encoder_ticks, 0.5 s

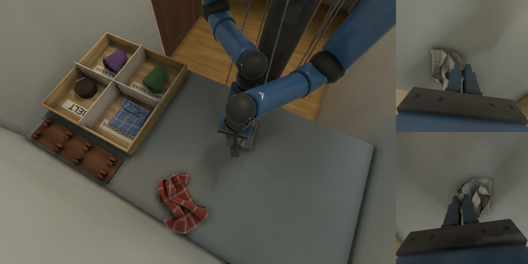R joints -46 -9 116 -2 -103 32, 301 2 77, 8 3 -100, -24 97 1, 11. L joints -29 6 100 3 -109 -136, 403 22 76, -7 -1 -100, 23 -97 0, 10. Torso joints 701. Base. Camera 664 68 731, -30 -22 -93, -50 86 -4
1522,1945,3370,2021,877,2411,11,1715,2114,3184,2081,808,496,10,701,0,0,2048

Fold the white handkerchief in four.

1516,1954,3387,2021,849,2417,5,1720,2115,3207,2081,781,492,6,701,0,0,2048
